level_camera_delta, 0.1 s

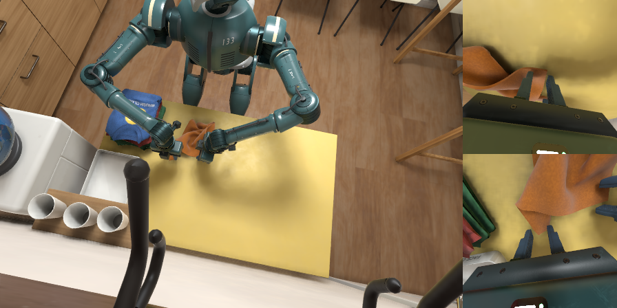R -188 1011 335, -1 100 -5, 98 0 -20, 30. L -68 1014 351, -36 93 8, -20 1 -98, 28. Base. Camera 1796, 6 94 33, 100 -6 0

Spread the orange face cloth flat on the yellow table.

R500507500500500500500 L501506500500500500500 B500500500
